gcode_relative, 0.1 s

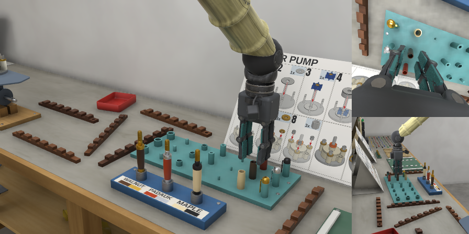R 901 -342 83, -1 0 -100, -17 98 0, 34. Base. Camera 185 -852 509, 63 69 -37, 74 -67 0

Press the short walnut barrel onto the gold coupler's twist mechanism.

G91 G1 X-0.1 Y0.0 Z-1.3
